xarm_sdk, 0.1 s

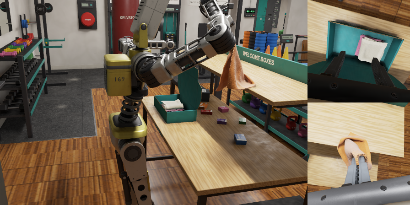R 432 -115 584, 58 1 -81, 32 -92 22, 3. L 331 487 285, 0 0 -100, 0 100 0, 59. Base. Camera -219 -1322 750, 23 92 -33, 97 -24 2
right.set_servo_cartesian([432.3, -114.8, 583.7, 165.1, -32.7, 27.4])
right.set_gripper_position(23)
left.set_servo_cartesian([331.0, 486.9, 285.0, 179.8, -0.3, 180.0])
left.set_gripper_position(455)
base.move(0.0, 0.0, 0.0)

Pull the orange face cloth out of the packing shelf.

right.set_servo_cartesian([401.1, -125.8, 589.2, 163.8, -26.8, 34.0])
right.set_gripper_position(0)
left.set_servo_cartesian([330.8, 487.0, 284.8, 179.8, -0.3, 180.0])
base.move(-0.1, 0.0, 0.0)
